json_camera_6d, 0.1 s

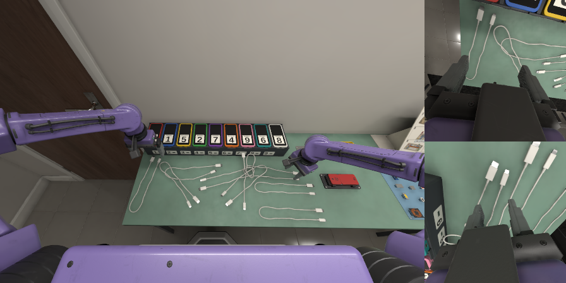R 367 138 726, 0 57 82, 42 75 -51, 47. L -258 46 657, 1 58 82, 100 0 0, 94. Base. Head 0 55. Camera 1543, 0 -57 -82
{"right": {"position": [0.367, 0.138, 0.726], "rotation": [0.908, -0.344, 0.237, 0.418, 0.749, -0.514], "gripper": 0.047}, "left": {"position": [-0.258, 0.046, 0.657], "rotation": [-0.002, -0.818, 0.575, 1.000, -0.005, -0.003], "gripper": 0.094}, "base": [0.000, 0.000, 0.000], "head": [0.000, 0.961]}

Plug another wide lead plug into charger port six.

{"right": {"position": [0.422, 0.160, 0.711], "rotation": [0.992, -0.106, 0.075, 0.130, 0.812, -0.569], "gripper": 0.050}, "left": {"position": [-0.258, 0.046, 0.657], "rotation": [-0.002, -0.818, 0.575, 1.000, -0.004, -0.003], "gripper": 0.094}, "base": [0.000, 0.000, 0.000], "head": [0.000, 0.961]}
